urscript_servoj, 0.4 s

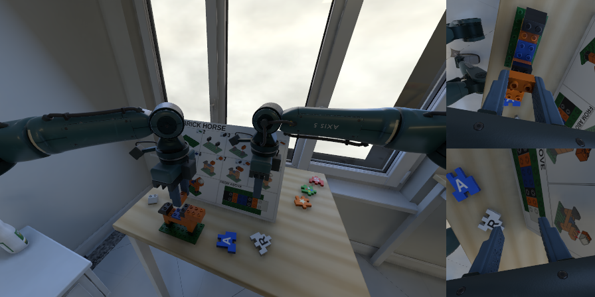R joints 109 27 -100 96 -74 87 -6, 457 -85 139, 0 0 -100, 96 -29 0, 46. L joints 105 39 -92 111 104 -94 -32, 402 128 148, -1 1 -100, 97 -25 -1, 30. Torso joints 232. Base. Camera 120 4 448, 88 4 -48, 4 -100 0
servoj([1.9022, 0.4717, -1.7488, 1.6726, -1.2838, 1.5229, -0.1101]) # right
rq_move(149) # right
servoj([1.8389, 0.6725, -1.5976, 1.9376, 1.8212, -1.6350, -0.5571]) # left
rq_move(185) # left
set_torso([0.232])
set_base([0.000, 0.000, 0.0000])

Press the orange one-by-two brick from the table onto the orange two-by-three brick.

servoj([1.9041, 0.5016, -1.7531, 1.6714, -1.2881, 1.5308, -0.1400]) # right
servoj([1.8101, 0.6241, -1.6223, 1.9485, 1.7898, -1.5828, -0.5408]) # left
rq_move(254) # left
